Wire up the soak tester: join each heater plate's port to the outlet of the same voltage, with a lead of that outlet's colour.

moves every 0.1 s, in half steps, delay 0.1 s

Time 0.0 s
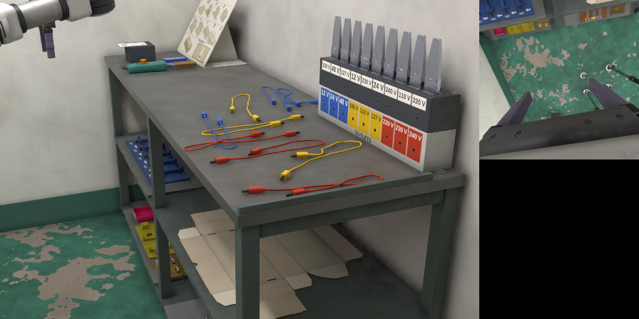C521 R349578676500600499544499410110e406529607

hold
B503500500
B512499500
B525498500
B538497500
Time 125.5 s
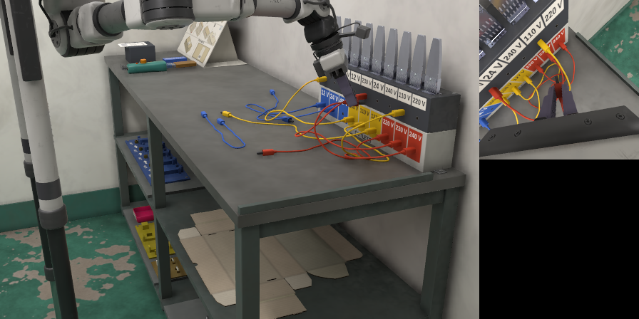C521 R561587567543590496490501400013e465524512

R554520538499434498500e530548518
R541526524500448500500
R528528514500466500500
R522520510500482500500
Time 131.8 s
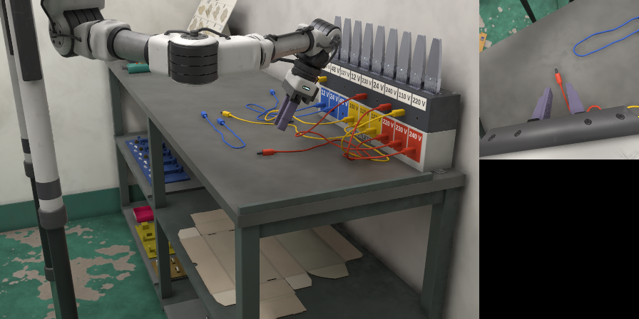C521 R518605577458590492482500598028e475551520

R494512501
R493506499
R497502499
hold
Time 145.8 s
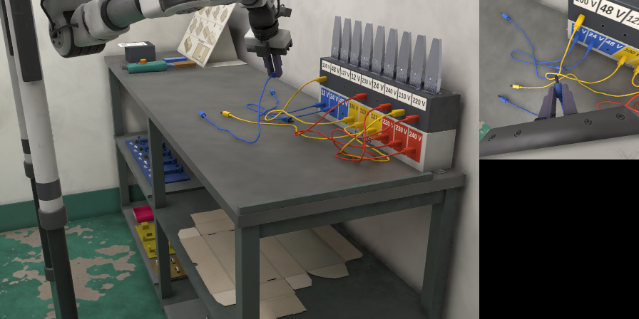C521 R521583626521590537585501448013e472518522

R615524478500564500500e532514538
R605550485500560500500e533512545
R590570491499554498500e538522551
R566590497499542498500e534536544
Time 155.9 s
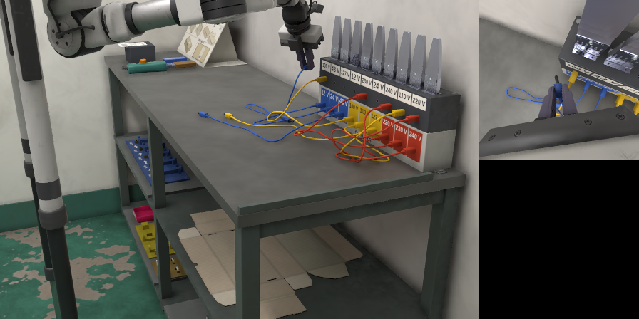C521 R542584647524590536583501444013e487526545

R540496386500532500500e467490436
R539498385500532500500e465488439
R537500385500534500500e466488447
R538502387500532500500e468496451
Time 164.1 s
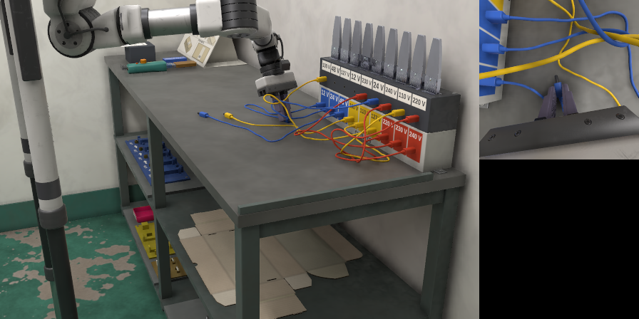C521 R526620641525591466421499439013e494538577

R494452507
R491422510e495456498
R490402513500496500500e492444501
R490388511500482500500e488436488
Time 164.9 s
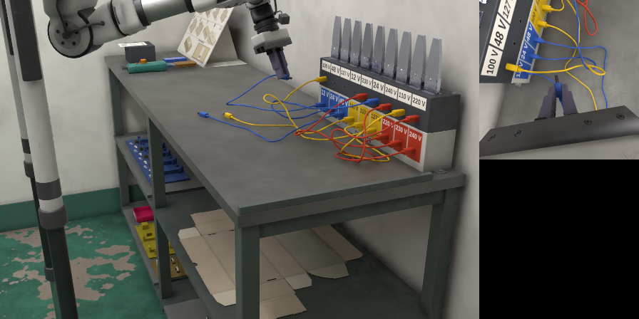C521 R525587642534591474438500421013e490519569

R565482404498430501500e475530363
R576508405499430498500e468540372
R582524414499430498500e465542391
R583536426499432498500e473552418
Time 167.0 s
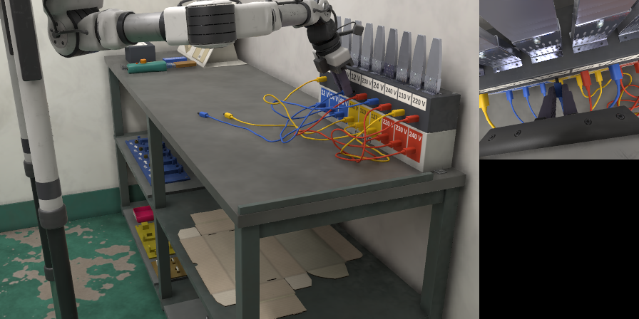C521 R564593613540590516537500407013e484536533

R521500508
R526500510
R526500510
R524500509
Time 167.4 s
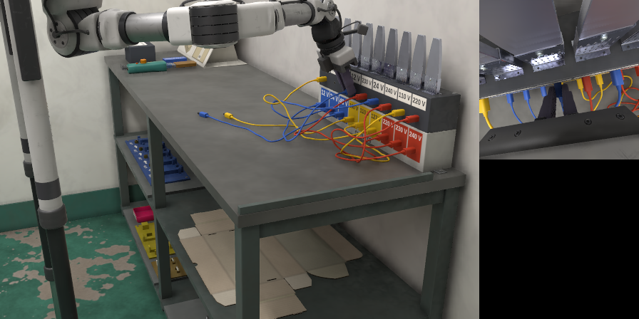C521 R566593614538591515537500407013e485537536

hold
hold
R511500504
R500500500e491492484
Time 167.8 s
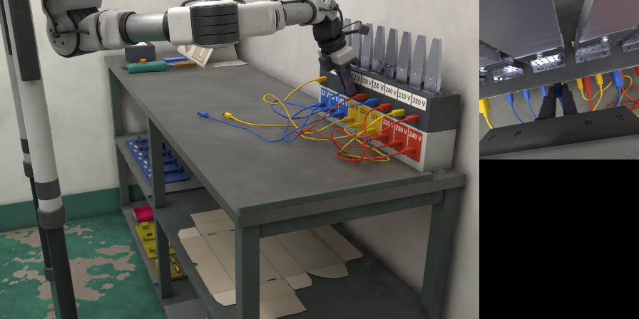C521 R566593614537592515537500407013e485537536

R497500499
hold
hold
hold
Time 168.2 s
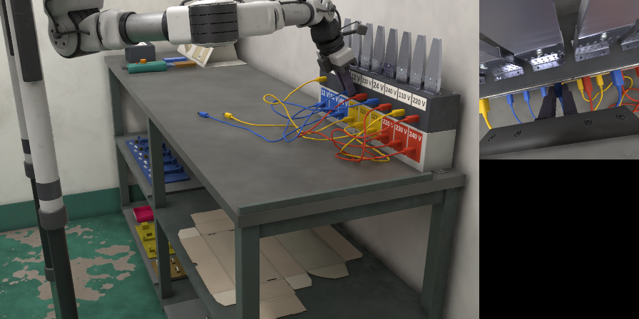C521 R566593614540590516537500407013e484536534

hold
hold
hold
R497500499500500500515
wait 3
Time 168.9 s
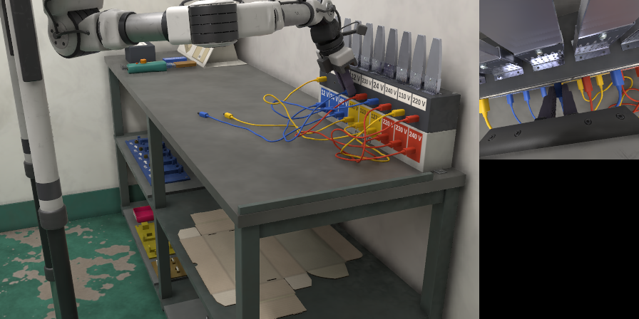C521 R566593614540590516537500407017e484536534

hold
hold
R500496500
R492478497
R478460494500496500500
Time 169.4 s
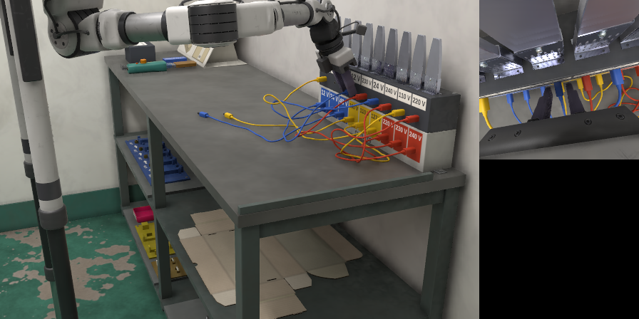C521 R565593614540590516537500407028e484536534

R454446500500482500500
R432444510500466500500
R411460526498448501500e474486461
R398482540499436503500e478500466
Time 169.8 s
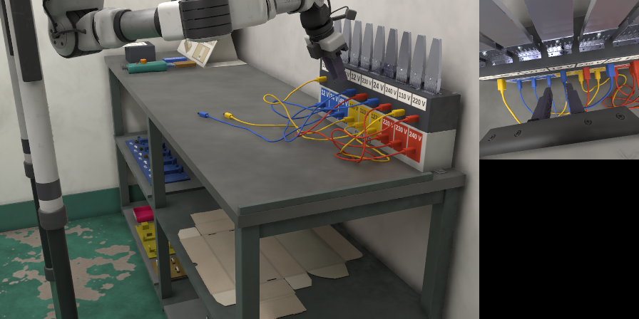C521 R556582614538590521549500413028e480532528

R392498547501430502500e488518477
R391506550501430502500e493526484
R392516552498428501500e499528492
R394524551498428501500
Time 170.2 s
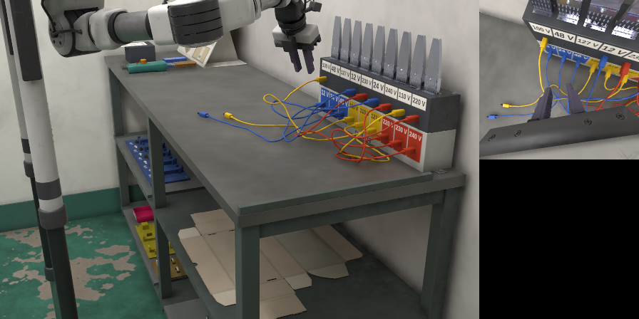C521 R534580623523590537584500446028e477534523

R397534549501428502500
R399542549501430502500e514542518
R401548548498430501500e520540526
R403550547498430501500e523538533
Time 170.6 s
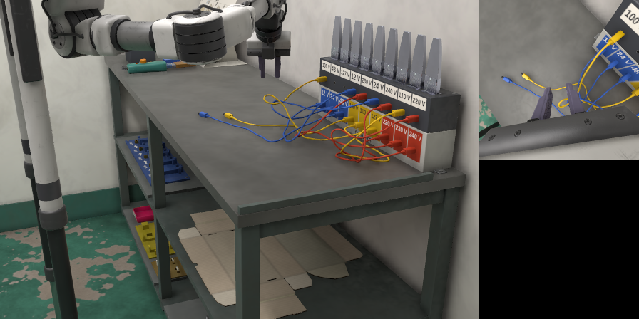C521 R511587634501590543600500497028e479542524

R412554543500434500500
R425560537498440501500
R451556528498454501500
R475552518501468502500e510528528
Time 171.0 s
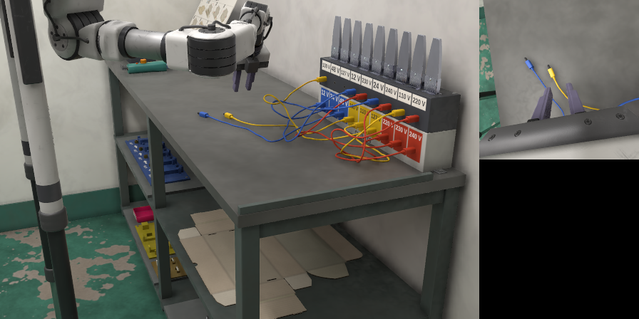C521 R492599643481591538590500544028e484551533

R489536514501484502500
R492520512500494500500
hold
hold
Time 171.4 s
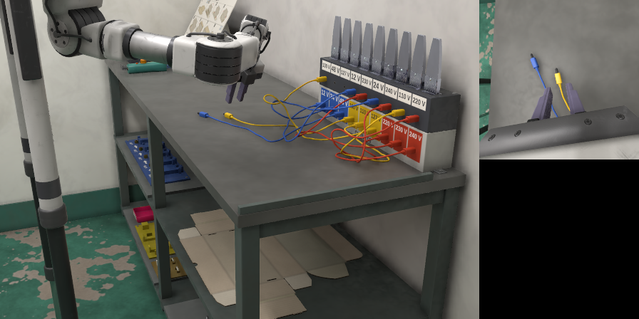C521 R488607647474590534582501558028e486555538

hold
hold
R496516506
R490532511
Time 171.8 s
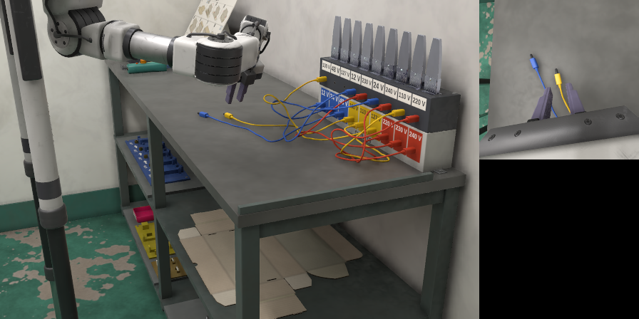C521 R488607647475590535582501558028e486555538

R487544515
R486546517
R488540516
R490530513499498498500
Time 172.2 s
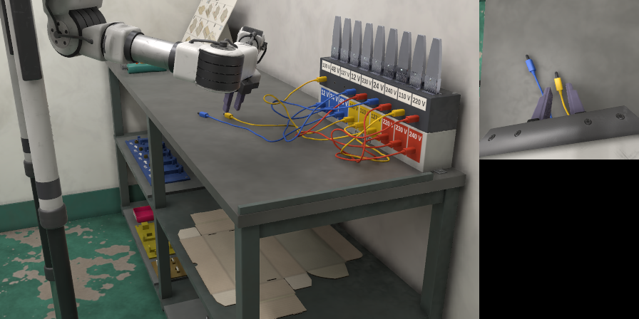C521 R486615650475590534582501558028e486560540

R495520509e504502509
R497514503500500500500
hold
hold
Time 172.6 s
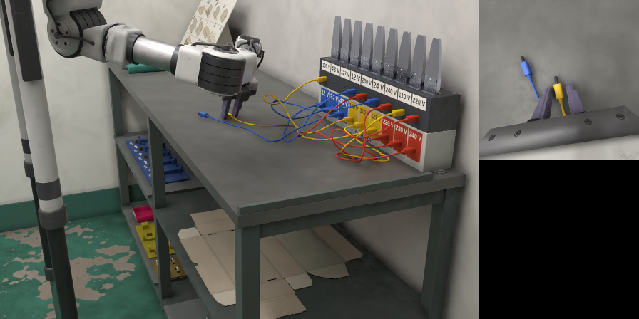C521 R484620652475591534581501558028e487562542

R498504501500500500473
hold
hold
hold
hold
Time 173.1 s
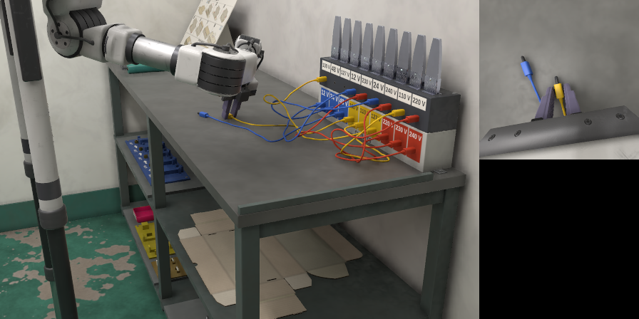C521 R484620652475591534581501558014e487562542

hold
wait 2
R503482497
R507456490500502500500
R514426483500518500500e496460476
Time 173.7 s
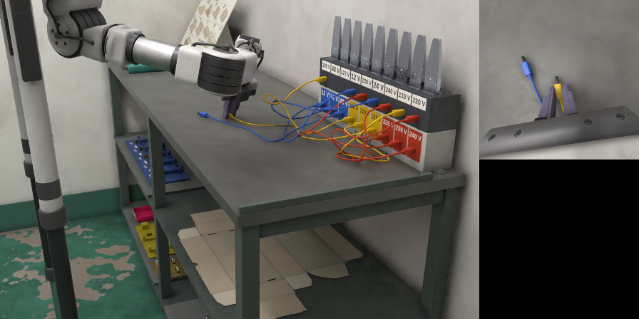C521 R484619652475591534581501558013e487562542

R522410475500536500500e490450463
R538406462500552500500e480444445
R551410452501562502500e472440436
R564418446503568501500
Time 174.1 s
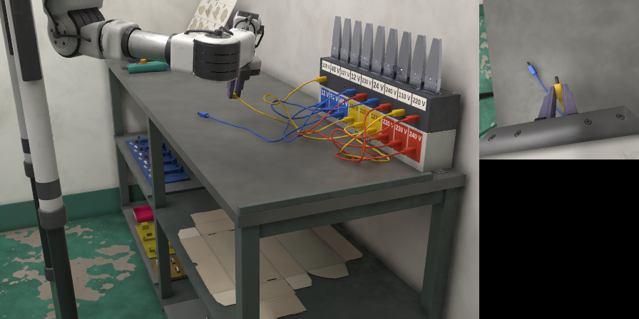C521 R490601646484591539593500537013e484552534

R574430444500570500500
R588448446500570500500
R601468451500570500500e481460476
R609486459500570500500
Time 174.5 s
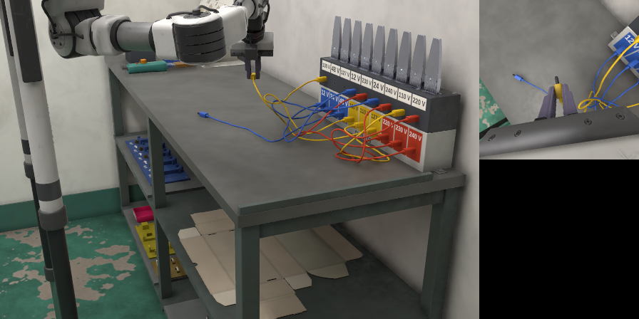C521 R506586634505591542599501486013e478541523

R612500462499570498500
R615510467499570498500
R614514472502570499500e516482526
R608522477502568499500
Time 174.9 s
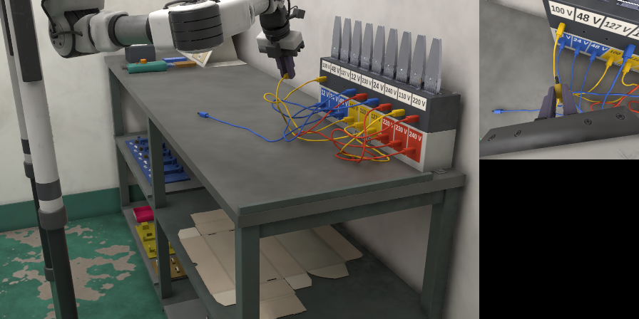C521 R530585626526591533579501438013e478536523

R599526483499562498500
R577532497499546498500
R553532507499532498500
R535522511500516500500e515502530
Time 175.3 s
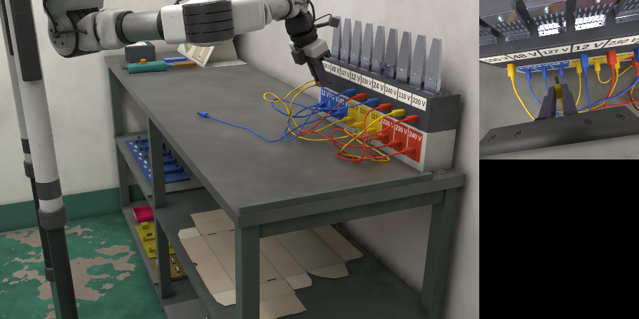C521 R550590622538591519544501410013e483535532

R525510511500506500500e510498522
R514502507e505500511
R506502504e502502505
R503500501e500500500
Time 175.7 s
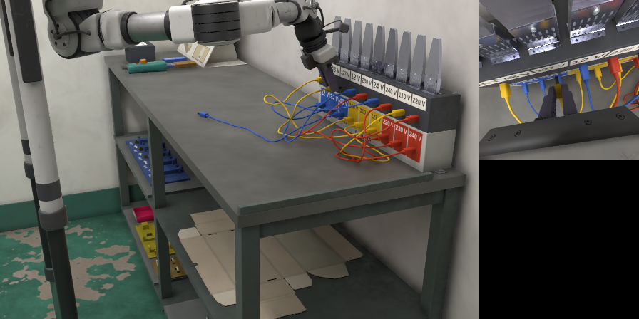C521 R556593624539591516537501407013e486536537

Re499502498
hold
hold
R505498502
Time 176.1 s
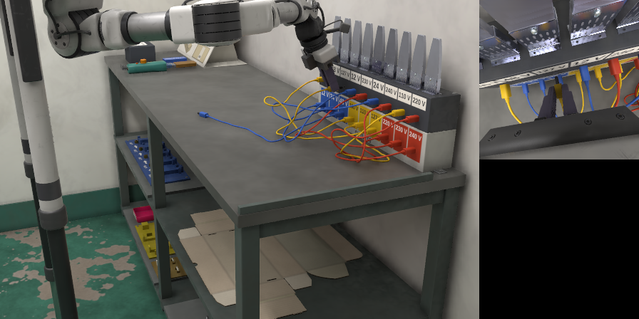C521 R556593624539590516537501407013e486536537

R509498505499498498500
R511500506
R511500506
R514500507
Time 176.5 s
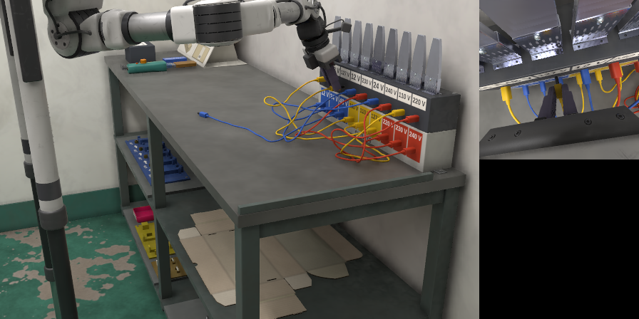C521 R558593625540590516538500407013e486536538

R517500508
R522500510502500499500
R522500510
R525500511
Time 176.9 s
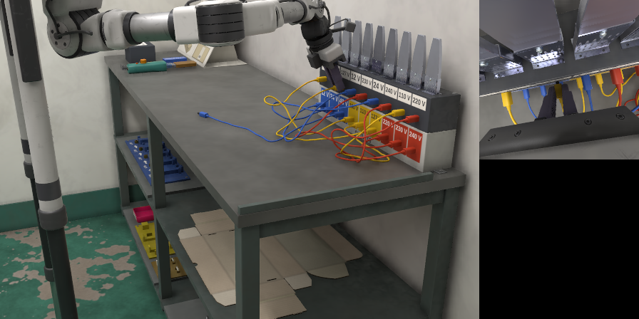C521 R560593625539591516538500407013e487537541

R527502512
hold
hold
R511502504
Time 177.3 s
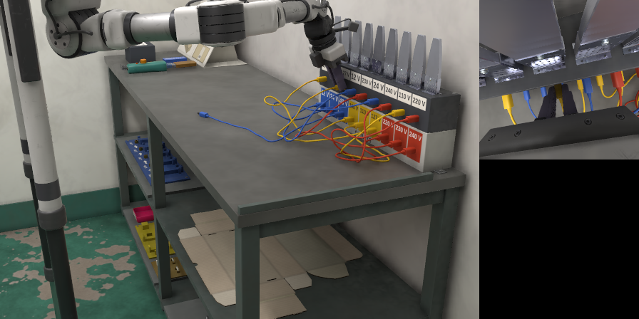C521 R561593626537591516538500407013e488537543

R500502500
R497502499
hold
hold
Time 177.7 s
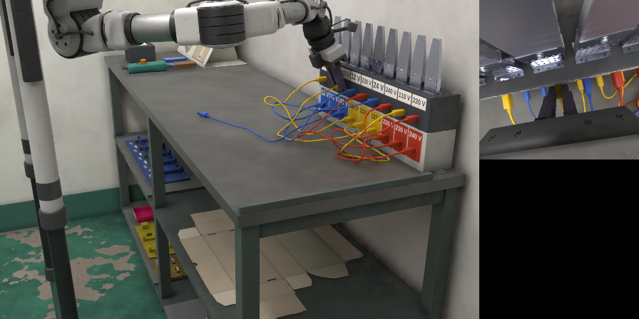C521 R561593626540590517538500407013e487538541

R498500501500500500515
hold
hold
hold
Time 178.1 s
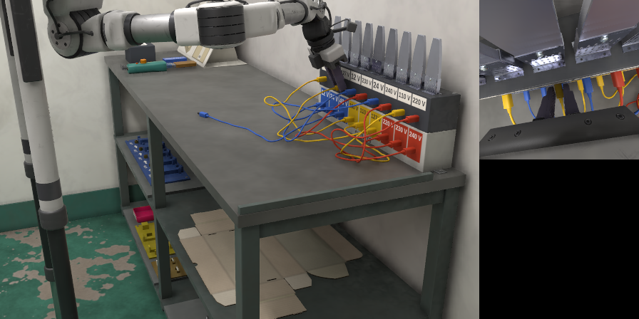C521 R561593626540590517538500407024e487538541

R497496499
R489480496e493478490
R473462494500498500500
R443454499500482500500
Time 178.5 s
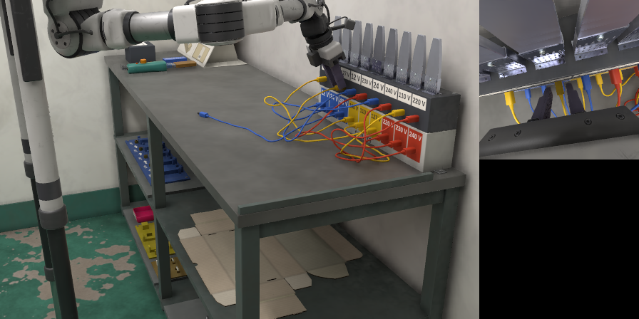C521 R559590625540590517538500408028e487536540

R414462507500462500500
R396482517498442501500e474498450
R386502528498430501500e480516459
R384514533498426501500e483524466
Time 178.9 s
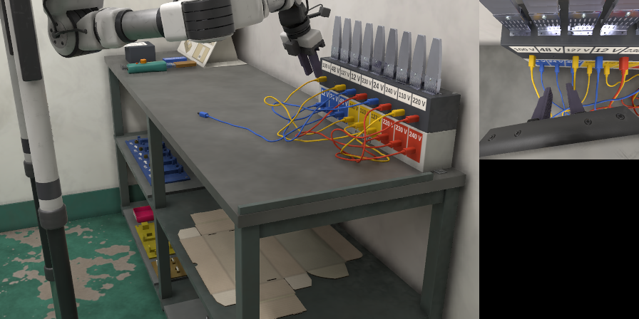C521 R541584628533590528565500424028e482533531

R382518534501424502500e488528477
R382520534501422502500
R383522536498422501500
R384530535498424501500
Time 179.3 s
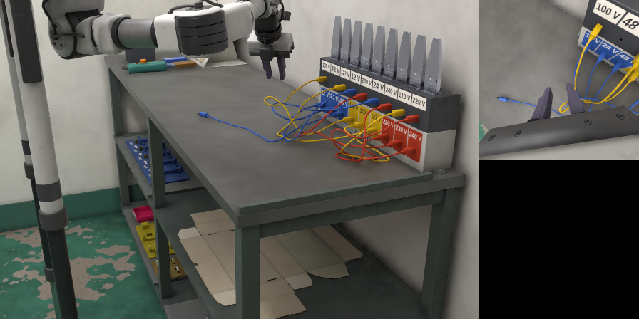C521 R515588635512590541596500471028e479539525

R384532535499424503500e514536516
R386534535501424502500e516528526
R388536534500426500500
R393538534498428501500
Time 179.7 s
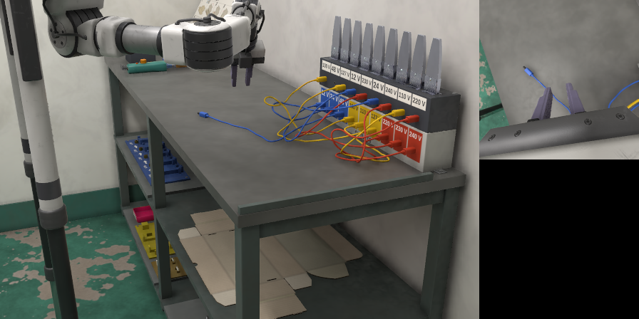C521 R490595643488590541596500527028e482546529

R404540531498434501500
R432544523500448500500
R458542518500464500500e513522536
R478532514500482500500e509510525
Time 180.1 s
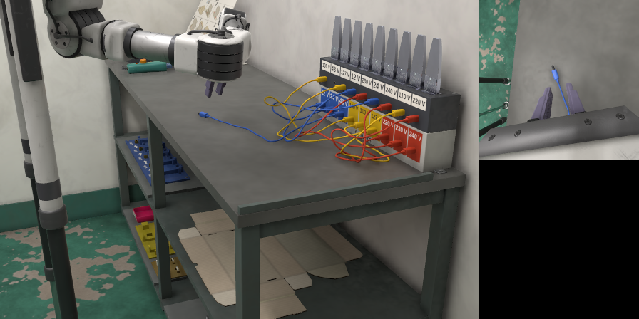C521 R473603649472591532575500566028e486554539

R490518511500494500500
R496508506
hold
hold
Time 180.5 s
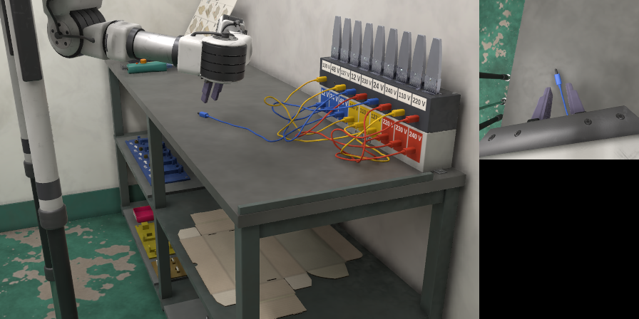C521 R470607651470591530572500570028e488556543

hold
R492526506500498500500
R482550514500494500500
R479558518
R481550517500496500500
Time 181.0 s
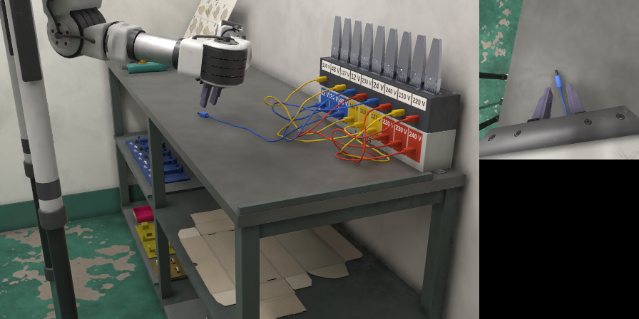C521 R468612652470591530570500571028e488559544

R489532509e501512513
R495518504500500500500e501504506
Re501498502
hold
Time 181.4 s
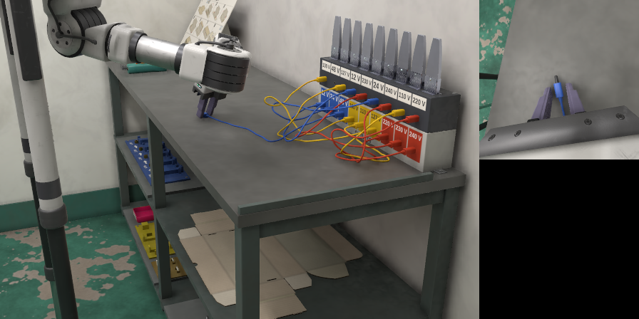C521 R466620655469591529569500572028e488562547

R500502500500500500472
hold
hold
hold
hold
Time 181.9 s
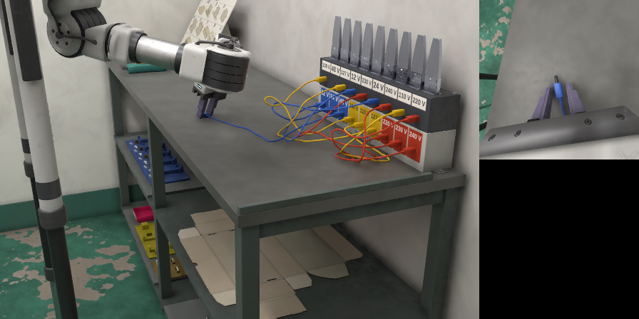C521 R466620655469590529569501572021e489562547

hold
hold
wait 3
R504478498
R510450493500504500500
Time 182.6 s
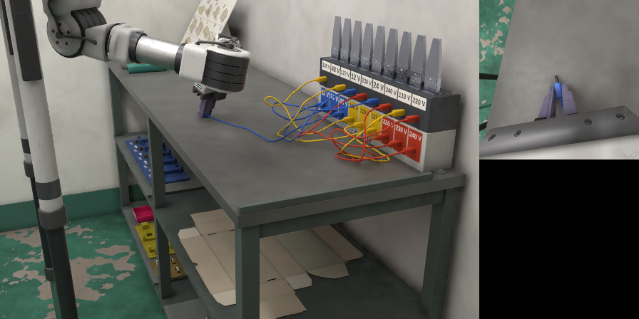C521 R466620655469590529569501572013e488562547

R522422481500520500500
R538408472501538502500e488450453
R562412462500556500500e478444431
R580422454500570500500e470446426
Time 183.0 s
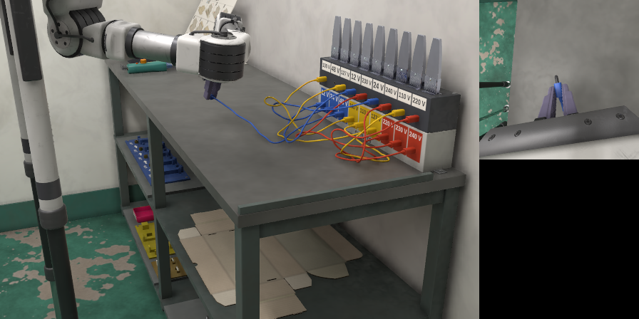C521 R473603650475590535582501557013e487555541

R591430449500576500500
R598438449500576500500
R606448453500576500500e472456456
R611460460500576500500e481454476
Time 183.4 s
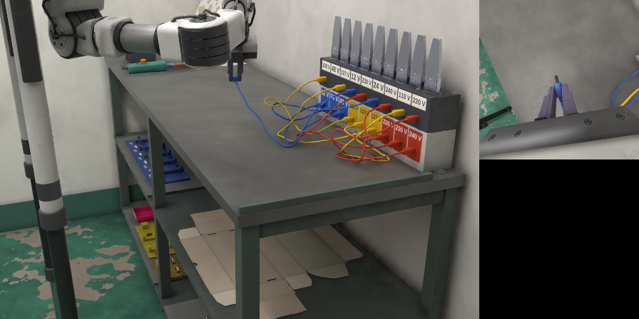C521 R493588639498591542600501504013e480544526

R617474468500576500500e492462491
R623486477502576499500e502466510
R625502487501576497500
R623516496499576498500
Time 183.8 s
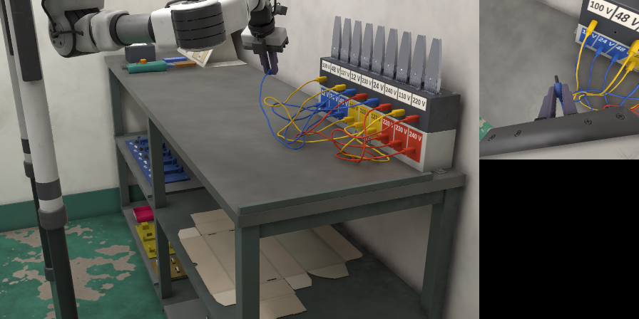C521 R519583633521590537586501449013e478536524

R620526504500574500500
R608532507500570500500e535498565
R583536510499554498500e529498561
R558536514499536498500e522504551
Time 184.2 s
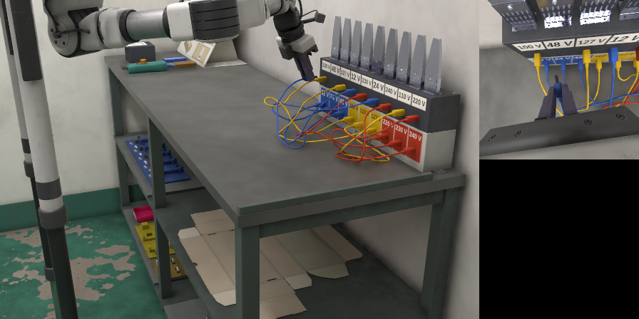C521 R543589633536591521549501413013e485534536

R539526514500520500500
R525510511
R514504507
R507502506
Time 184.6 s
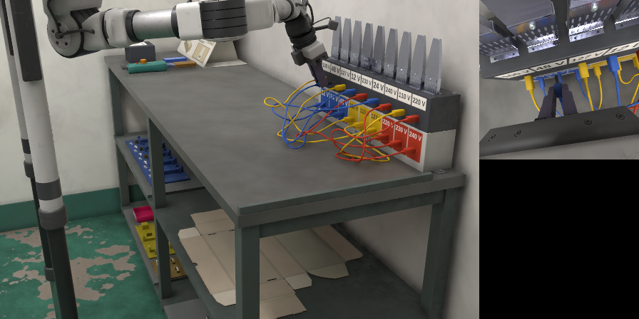C521 R551593635539591516537501407013e488535544

hold
R500500500
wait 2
R504498500499500498500
R508498503
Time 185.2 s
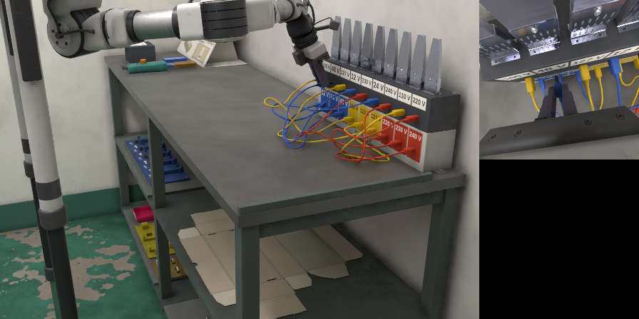C521 R551593636539591516537501407013e489535545

R511498504
R513500505
R514500507502500499500
R517500508
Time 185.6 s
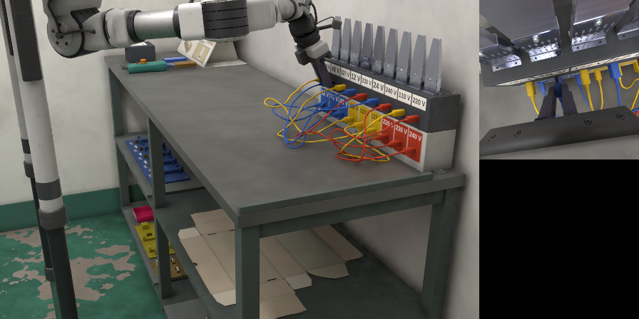C521 R553593636539591516537500407013e489536546

R521500508
R521500508
R524500509
R526500510
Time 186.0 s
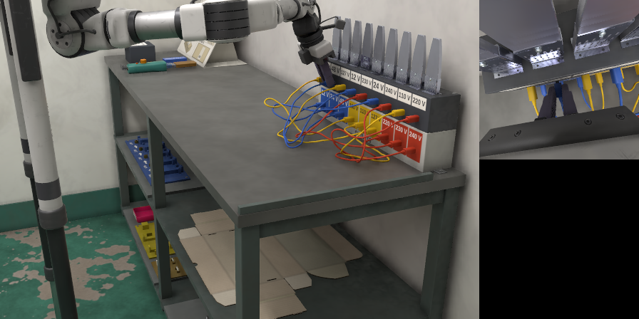C521 R555593637538591516537500407013e490536549

R523500507
hold
hold
R511500504
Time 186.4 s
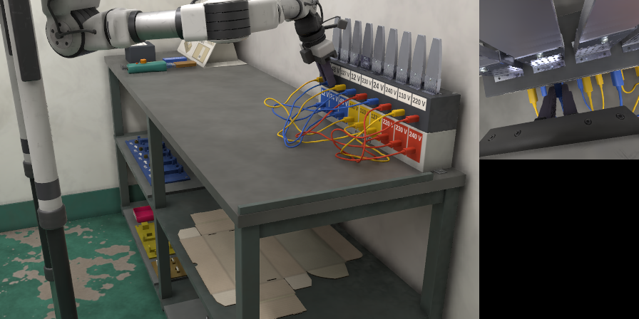C521 R556593638537591515538500407013e490537550

R500500500e494490487
R497500499e496490491
Re498496495
hold
